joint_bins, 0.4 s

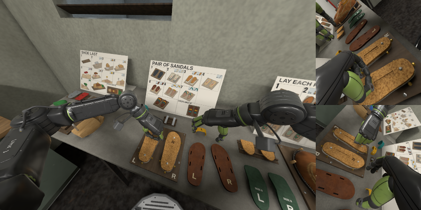R joints 78 71 -66 135 93 -64 1, 347 -166 1033, 5 -1 -100, 45 89 2, 74, tips 15 2 124, 24 91 125, 6 91 126, -10 41 66, -22 40 59. L joints 76 41 -79 113 102 -65 -39, 360 45 948, 0 0 -100, 27 96 0, 0, tips 18 -40 106, 19 -54 107, 7 -43 69, -10 -41 61, -22 -40 55. Torso joints 422. Base. Head 4 42. Camera 105 6 1397, 73 6 -68, 8 -100 0

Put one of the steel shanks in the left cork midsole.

128 128 128 129 128 128 128 197 128 128 128 128 128 128 128 128 128 128 128 128 128 128 128 136 84 134 47 141 108 92 25 128 133 128 128 122 128 128 128 131 128 128 130 128 128 129 128 128 128 128 128 128
